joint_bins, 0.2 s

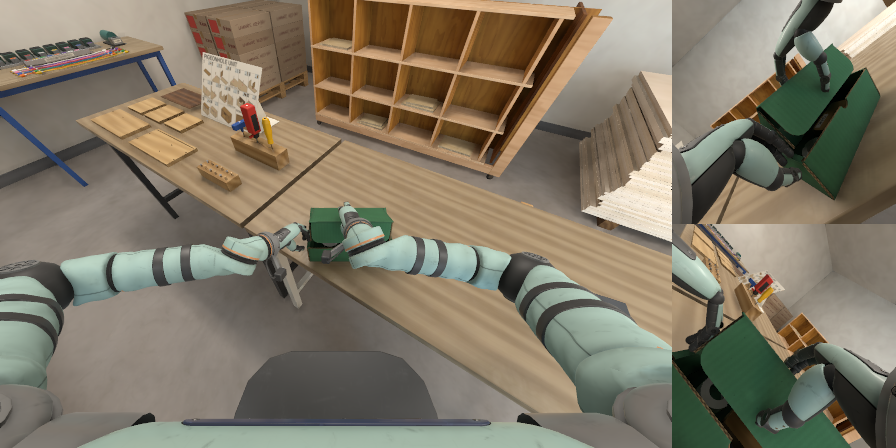R joints 49 31 -65 115 29 -100 105, 467 -24 132, 38 2 -93, 91 15 38, 57, tips 13 4 104, 18 73 105, 3 73 105. L joints 45 57 -72 117 14 -42 91, 441 91 83, 23 -32 -92, -83 42 -36, 15, tips 13 -26 105, 18 -54 106, 3 -52 106. Torso joints 335. Base. Head 0 49. Camera 88 1 610, 63 0 -78, 0 -100 0

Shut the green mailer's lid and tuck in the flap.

127 126 128 120 135 133 124 172 128 129 128 128 128 128 128 128 128 128 128 128 128 128 128 128 37 128 128 128 128 129 128 128 128 128 128 128 128 128 128 128
